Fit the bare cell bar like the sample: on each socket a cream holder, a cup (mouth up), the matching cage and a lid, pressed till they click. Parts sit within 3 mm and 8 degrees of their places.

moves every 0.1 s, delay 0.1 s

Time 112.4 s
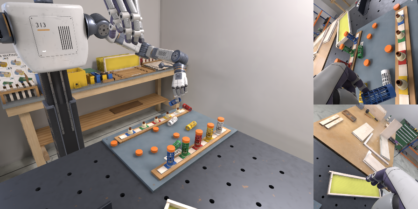C526 R478507365500600500565500424096t515488623i521606624m504606625r487607622l472604602e382476365 L524595470519598495528500596010t515471624i515437625m507456564r490459557l478459552e475547559

L461502477489529482500
L461502478487529483500r499498499
L462502479485528485500
L460502477483529486500
L460502476482529488500
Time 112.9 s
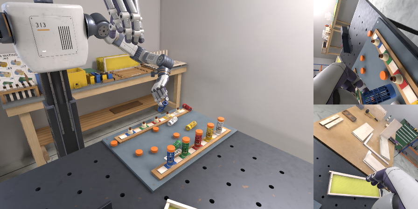C526 R478507365500600500565500424096t515488623i521606624m504606625r487607622l472604602e382476365 L504595457538584461571500570010t515471624i515437625m507455563r490457556l478458551e466555561

L460502475482529490500
L458503474481529491500
L457503472481527493500
L457502471481525496500
L461502473484521498500
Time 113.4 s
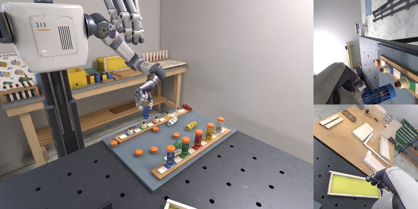C526 R478507365500600500565500424096t515488623i521606624m504606625r487607622l472604602e382476365 L482596442521559422596500527010t515471624i515437625m507455563r490457556l478458551e459566555

L467504477489516499500
L477509485493510499500
L488512492496505499500
L495510498
L499504499500501500500
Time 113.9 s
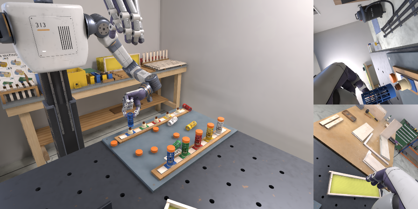C526 R478507365500600500565500424096t515488623i521606624m504606625r487607622l472604602e382476365 L467598431502542409600500502010t515471624i515437625m507455563r490457556l478458551e456575546

hold
hold
hold
L501499498502500501500
L501499497503500501500
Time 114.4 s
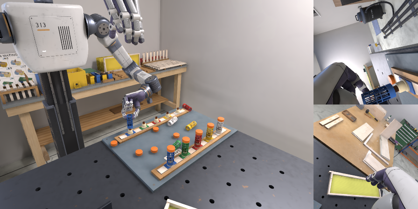C526 R478507365500600500565500424096t515488623i521606624m504606625r487607622l472604602e382476365 L467599431501542409600500501010t515471624i515437625m507455563r490457556l478458551e456575545

L500501497
L499504499
L500506500
L500509500
L500511500
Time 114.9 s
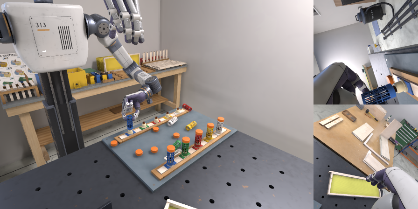C526 R478507365500600500565500424096t515488623i521606624m504606625r487607622l472604602e381476365 L467601430500545411600501501010t515471624i515437625m507455563r490457556l478458551e457575544

L500511500
L500509500501500500500
L500507500
L500504500
hold
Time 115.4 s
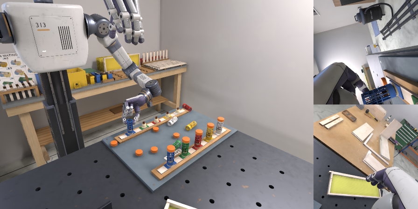C526 R478507365500600500565500424096t515488623i521606624m504606625r487607622l472604602e381476365 L467606430500545411600501501010t515471624i515437625m507455563r490457556l478458551e456576543

hold
L500500500500499500500t501486496i502513496
Lt501495499i501505499
Lt500501500i500499500
Lt500503500i500497500
Lt500505500i500496500
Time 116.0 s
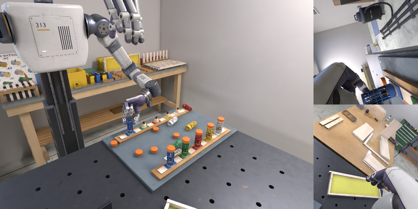C526 R478507365500600500565500424096t515488623i521606624m504606625r487607622l472604602e381476365 L467606430501545411600501502012t515472624i515436626m507455563r490457556l478458551e455576543

L500498500t500510500i500490500m500501505r500502504l501502502
L500488500500499500500t500507500m500502507r500501504l501503503
L502478501501497500500i500495500m499502507r500502507l500502505
L509478505506491500500m499500506r500500504l500501504
L516486509511484500500r500500504
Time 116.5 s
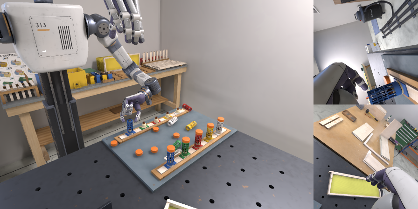C526 R478507365500600500565500424096t515488623i521606624m504606625r487607622l472604602e381476365 L467601430503546411600501504025t515481624i515425625m507458569r490459560l478461554e456575544

L521493511516476501500m500499503r500500502l501500502
L524496512518471502500r500500502l501500502
L524497511519468504500r500500502
L522497509519468507500t500499500l500500501
L521498507519468509500r500501501l500500501e503505491
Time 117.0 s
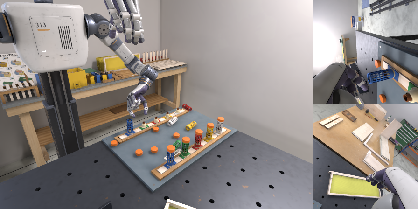C526 R478507365500600500565500424096t515488623i521606624m504606625r487607622l472604602e382476365 L479598437534568435590497544026t515482624i515425626m506457574r490459565l479461558e459568552

L521498507518467511500e501512483
L521498507516467513500e502514478
L521499507515467514500e505513476
L522499506513467515500e506512474
L522499506511467517500e507510474
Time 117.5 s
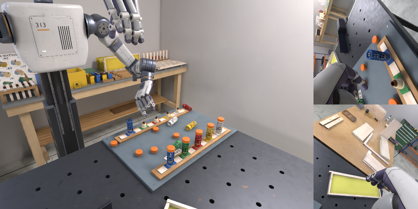C526 R478507365500600500565500424096t515488623i521606624m504606625r487607622l472604602e382476365 L490598442542589482553492584025t515481624i515425626m506457574r490460566l478461559e461573544

L521499507509468518500e506508476
L522499508508468519500e506507478
L522500508505467519500
L523500509503467519500
L524501511501468519500
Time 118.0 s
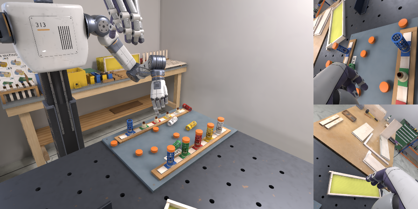C526 R478507365500600500565500424096t515488623i521606624m504606625r487607622l472604602e381476365 L500598447511599513501487599025t515481624i515425626m506457574r490460566l478461559e464577532

L524501512499468519500
L524503512497467519500
L525506513495467519500
L525511514494468518500e486510491
L524516514492468516500
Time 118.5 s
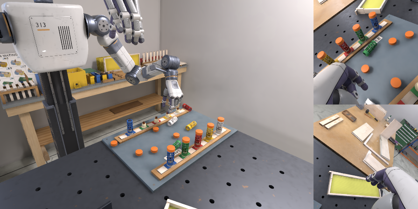C526 R478507365500600500565500424096t515488623i521606624m504606625r487607622l472604602e381476365 L511599453471596503451482585025t515481624i515425626m506457574r490460566l478461559e463580527

L518522512491470514500
L512525510492474511500
L506525505495483507500
L502521502497492503500
L500512500
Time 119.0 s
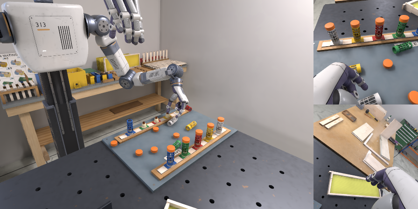C526 R478507365500600500565500424096t515488623i521606624m504606625r487607622l472604602e381476365 L518609458455585472421477557025t515481624i515425626m506457574r490460566l478461559e452585524

L500504500
hold
hold
hold
L500509500500499500500t500496500i500505500
L500517500
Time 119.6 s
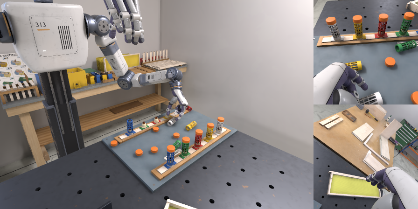C526 R478507365500600500565500424096t515488623i521606624m504606625r487607622l472604602e381476365 L518612458455584470420477556025t515481624i515425626m506457574r490460566l478461559e451586524

L499518500t500496500i500505500
L500512499500500499500t500496500i500506500
L500507500i500506500
Lt500497500i500506500
Lt500496500i500506500
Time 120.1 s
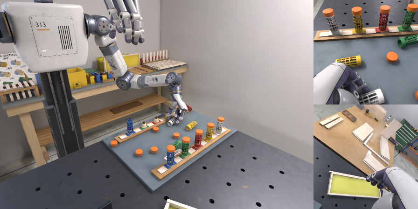C526 R478507365500600500565500424096t515488623i521606624m504606625r487607622l472604602e381476365 L518619457456585470420478555015t515475624i515434626m506457574r490460566l478461559e449587523

Li500506500
Li500505498
L500498500501500500500t501489497i502512496m500500498r500500498l501499498
L500491499503500498500t501482494i503517493m500500497r500500497
L500481499505502495500t502481494i503517494m500500497r500500497l501500497
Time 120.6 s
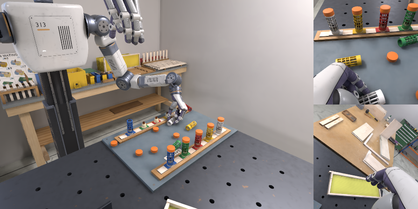C526 R478507365500600500565500424096t515488623i521606624m504606625r487607622l472604602e381476365 L518619458456585470420477555012t515474625i515438625m506457574r490460566l479461559e449587523

L499474500511504489500t501481495i503518494m500500497r500500497l501500497
L499472502518507482500m500500497r500500497
L499474504523508478500t502481495m500500497r500500497l500500498
L501477507525508475500i503519493m500500497r500500497l500500498e514491511
L502482510525507474500
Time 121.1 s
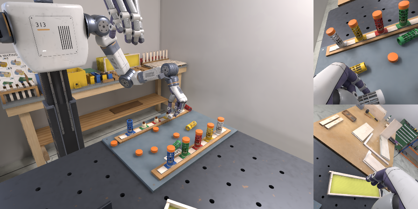C526 R478507365500600500565500424096t515488623i521606624m504606625r487607622l472604602e381476365 L519607459476597496420482557011t515473624i516438626m506456569r490460561l479461555e454584528

L502488514525507474500m500500497r500499497l500499498
L503494516526506474500
L504498518526506474500m500500497
L505501519525505474500m500499498r500499499l500499499
L506503521524504474500
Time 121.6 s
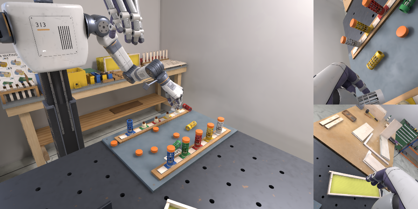C526 R478507365500600500565500424096t515488623i521606624m504606625r487607622l472604602e381476365 L522601468522589540421492561011t515473624i515438625m507456565r490459557l479460552e458579535

L507505522523503475500
L507506523521502477500m500500499r499499499l500499499
L505509517514502484500
L504511511508501491500
L502509505
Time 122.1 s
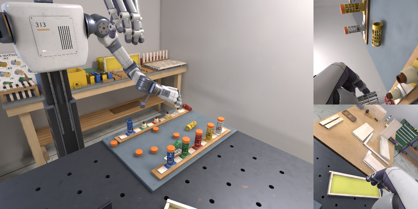C526 R478507365500600500565500424096t515488623i521606624m504606625r487607622l472604602e381476365 L526603480554553565423500564011t515473624i515438625m507455563r490458556l478458551e458576542

hold
L500500499500500500500
hold
L500500500
L500501500
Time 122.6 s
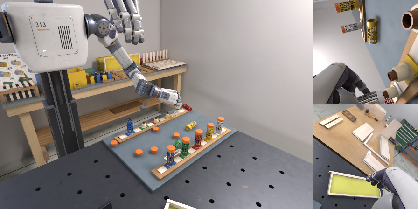C526 R478507365500600500565500424096t515488623i521606624m504606625r487607622l472604602e381476365 L527605481556549567423500564011t515473624i515438625m507455563r490458556l478458551e457576543

L500503500500500499500
L500505499
L500508500
L500509500
L500510500
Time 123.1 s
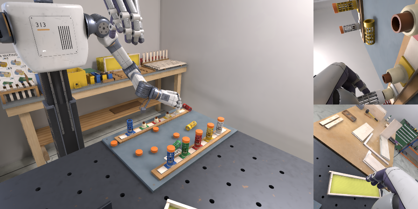C526 R478507365500600500565500424096t515488623i521606624m504606625r487607622l472604602e381476365 L527607481556549567423501564011t515473624i515438625m507455563r490458556l478458551e456576542

L500510500
L500508500
L500506500
hold
hold
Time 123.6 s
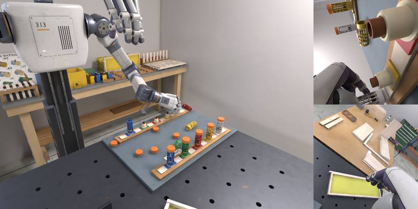C526 R478507365500600500565500424096t515488623i521606624m504606625r487607622l472604602e381476365 L527611481556549567423501564011t515473624i515438625m507455563r490458556l478458551e455577542

hold
L501500500500499500500t501490498i502510497
Lt499500500i500501500
L500500500500499500500t500502500i500498500
Lt500504500i499496500e503499500
Lt501509500i500488500m500500502r500501502l500501501
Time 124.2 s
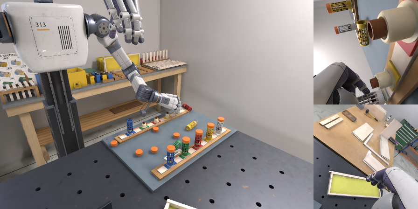C526 R478507365500600500565500424096t515488623i521606624m504606625r487607622l472604602e381476365 L527611481555549567422501563014t514475624i515436626m507455563r490458556l478458551e455577541

L501498500i500488500m500501507r501503503l501503503
L500488500t500503500i500493500m500500507r500501506l500501504
L500476497m500500506r500500504l501501503
L497468484498500500500m500500505r500500503l501501506
L495469467496499500500r500500502
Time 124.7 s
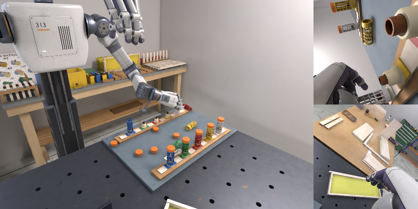C526 R478507365500600500565500424096t515488623i521606624m504606625r487607622l472604602e382476365 L527607480555549567422501563026t515482624i515425626m507456570r490460561l478460554e457576542

L492479449493499501500m500500503r500500502
L490491438492499501500r500500502
L489498435491499501500r500500502e500516441
L488499434490499501500r500500502
L489498436489500501500
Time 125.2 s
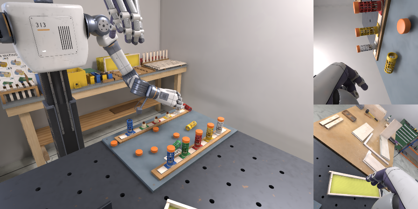C526 R478507365500600500565500424096t515488623i521606624m504606625r487607622l472604602e382476365 L523598455553557562421507561026t515481624i515425626m507456574r490460564l479461559e459584519

L489499436489500501500
L489499436490500500500
L488500435490500500500e501493448
L489503438491500500500e506488453
L491508443492500500500e501488456
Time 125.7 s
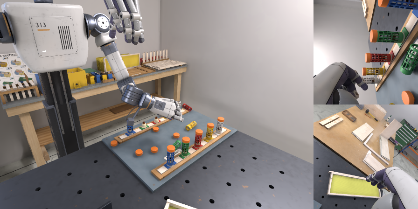C526 R478507365500600500565500424096t515488623i521606624m504606625r487607622l472604602e382476365 L517598421552568551420518558026t515481624i515425626m507456574r490460566l479461559e457585490

L493520459494501501500
L496530477
L498532492498500500500
L499525498
L500515501
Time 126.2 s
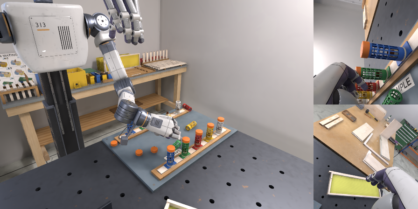C526 R478507365500600500565500424096t515488623i521606624m504606625r487607622l472604602e382476365 L515609403552572546420522556026t515481624i515425626m507456574r490460566l479461559e455582476

hold
L500501500
hold
hold
L500509501500501500500t500495500i500507500
L500517501
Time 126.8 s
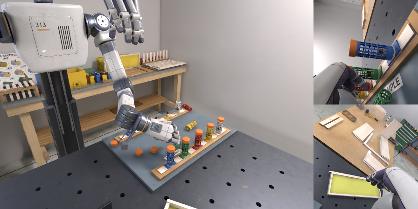C526 R478507365500600500565500424096t515488623i521606624m504606625r487607622l472604602e381476365 L515612403552572545420523556026t515481624i515425626m507456574r490460566l479461559e454583476

L500518501t500495500i500507500
L500512500t500496500i500507500
L500507500t500496500i500507500
Lt500496500i501507500
Lt500498500i500502499
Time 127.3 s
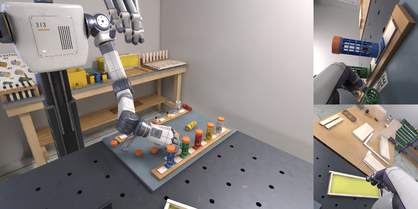C526 R478507365500600500565500424096t515488623i521606624m504606625r487607622l472604602e381476365 L515619403553572545421523557014t515475625i515435626m507456574r490460566l479461559e453583477

Lt501493498i502509497m500500499
Lt501488496i502514495m500500497r500500497l500500498
L500498500500500501500t501491498i501510498l501500497
L500489500499501502500m500500497r500500497
L499479502496503504500m500500497r500500497l501499497e508501511
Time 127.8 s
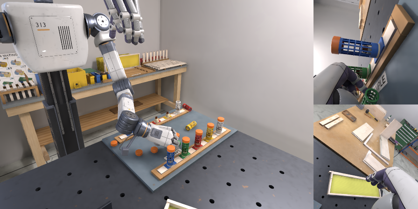C526 R478507365500600500565500424096t515488623i521606624m504606625r487607622l472604602e381476365 L515619403552573545421522557012t515474624i515438625m507456572r490460563l479461558e453583477

L496470509491506509500m500500497e517501528
L492467517486510515500m500500497r500500497l500500498e519502542
L488469525482513521500t501489497i502511496m500500497r500499497l500500498e513504552
L484476530480514524500t501487497i502512496m500500497l500500498e506505557
L483483531480514525500t501485496i502514495m500500497r500499498l500499498e503503558
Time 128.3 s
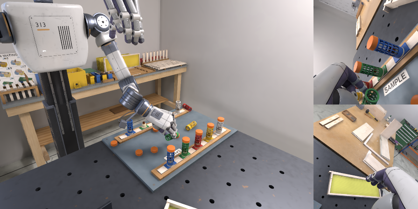C526 R478507365500600500565500424096t515488623i521606624m504606625r487607622l472604602e381476365 L511606408541588523425518563012t515474624i515438626m507456567r490460559l479461554e459584492

L483489531480513526500t502483496i503515495m500500497r500499498e501499558
L484493531481513527500t502482495i503517494l500499499
L484496531482512528500t502481494i503518493m500499498r499499499l500499499
L484498531482512529500r499499499
L483499531483511529500l500499499
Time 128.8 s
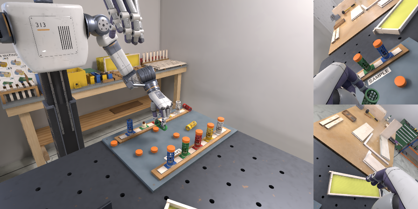C526 R478507365500600500565500424096t515488623i521606624m504606625r487607622l472604602e381476365 L500601422498599485435510575011t515473624i516438626m507455563r490458557l478459552e460583521

L482499532484511530500
L481500533485510530500e489490535
L481500533487508528500e484494527
L481500531490506524500
L485503522493504515500
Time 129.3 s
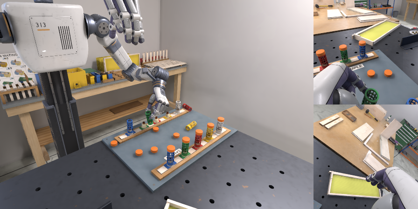C526 R478507365500600500565500424096t515488623i521606624m504606625r487607622l472604602e381476365 L488599437448578464446503584011t515473624i515438625m507455563r490458556l478458551e455578541

L491506513496503508500
L496506505t502485496i502515495r500499500
Lt502490498i502510497
Lt502492499i501508498
L500500500
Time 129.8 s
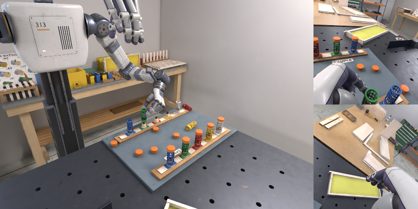C526 R478507365500600500565500424096t515488623i521606624m504606625r487607622l472604602e381476365 L483601443436567462449501586012t515473624i515438625m507455563r490457556l478458551e450577545

Lt501491498
hold
L499502499501500500500
L499506498
L500510499
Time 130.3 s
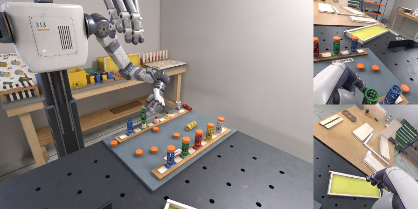C526 R478507365500600500565500424096t515488623i521606624m504606625r487607622l472604602e381476365 L483601443436567462450500586012t516473624i515438626m507455563r490457556l478458551e450577545

L500512500
L500512500
L500511500
L500509500
L500506500
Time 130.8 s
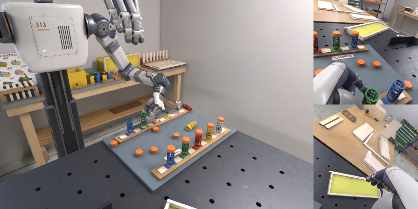C526 R478507365500600500565500424096t515488623i521606624m504606625r487607622l472604602e381476365 L483606443436567463450500586012t516473624i515437626m507455563r490457556l478458551e449578544

hold
hold
Lt499492498
hold
Lt500494499i501507498
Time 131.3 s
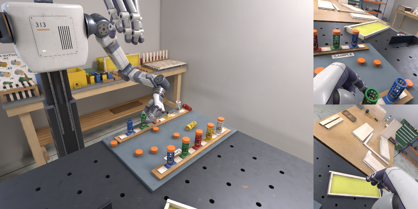C526 R478507365500600500565500424096t515488623i521606624m504606625r487607622l472604602e381476365 L483608443436567463450500586012t516474624i515438626m507455563r490457556l478458551e449579544

L500501500500499500500t500498500i500502500
Lt501501500i500499500
Lt501503500i500497500
Lt500505500i500495500
Lt499510500i500487500m500502503r500502503l500502504
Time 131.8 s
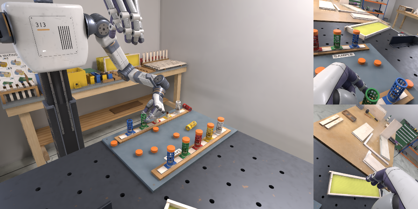C526 R478507365500600500565500424096t515488623i521606624m504606625r487607622l472604602e381476365 L483608443436567462449500586015t516476624i515436626m507455563r490457556l478458551e448579544

L500498500t499505500i500490500m500501506r500501503l500501503
L500488500t499501500i500494499r500502507l501502506
L503479500500499499500m499500506r500500504l501500503
L517478502501498498500m499500506r500500504l500500503
L535483505502496497500r500500502l500500502
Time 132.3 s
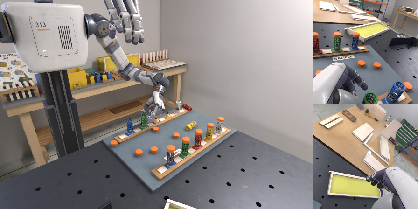C526 R478507365500600500565500424096t515488623i521606624m504606625r487607622l472604602e381476365 L484604443437568462448500586026t515482625i515425625m507456569r490459562l478460556e449578545

L550489506503495495500i500501500r500500502
L557496507504493494500i500501500m500500501
L561498507505491493500r500501501l501500501
L561499507506490492500r500501501
L560499507507490492500
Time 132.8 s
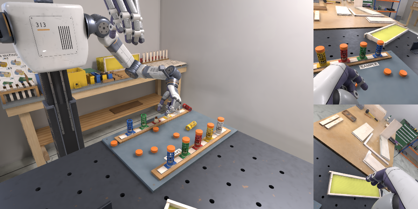C526 R478507365500600500565500424096t515488623i521606624m504606625r487607622l472604602e381476365 L508599446447575460440500580025t515481625i515425625m506456574r490459565l478460559e462573542

L558501507507491493500r500500501
L556506507506492493500l500501501
L551514506505493494500
L537523504504494495500
L523529502503495496500
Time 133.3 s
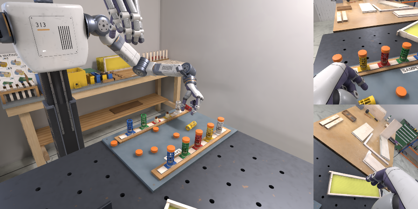C526 R478507365500600500565500424096t515488623i521606624m504606625r487607622l472604602e381476365 L538602450462584462429500570025t515481625i515425625m506456574r490460566l479461560e474568535

L510528501502497498500
L503522500
L500512500
hold
hold
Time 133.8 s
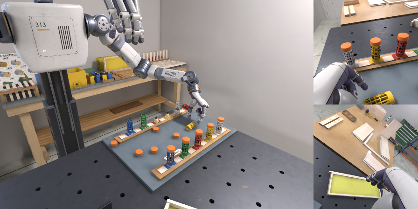C526 R478507365500600500565500424096t515488623i521606624m504606625r487607622l472604602e381476365 L545613451466587463426500567025t515481625i515425625m506456574r490460566l479461560e475570530

hold
L500508500t500495500i500504500
L500515500
L499515500t500495500i500504500
L500510500t500495500i500504500
